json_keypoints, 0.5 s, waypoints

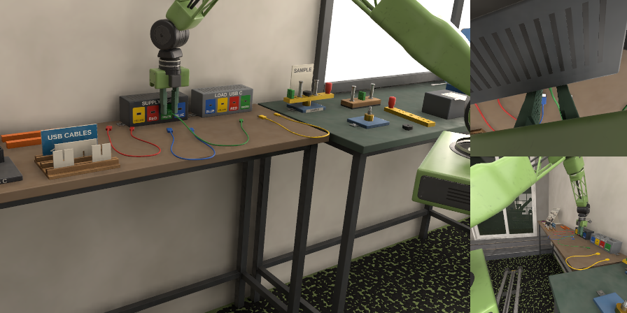R 940 98 33, 0 0 -100, -45 -89 0, 25. Base. Camera 24 1379 490, 44 -83 -35, -87 -49 5
{"arm": {"points": [939.8, 97.8, 153.1, 949.9, 118.1, 33.1, 929.5, 78.1, 33.1]}, "base": [0.0, 0.0, 0.000]}

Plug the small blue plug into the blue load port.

{"arm": {"points": [890.8, 103.8, 182.3, 902.8, 120.2, 62.3, 878.9, 88.1, 62.2]}, "base": [0.1, 0.0, -0.001]}
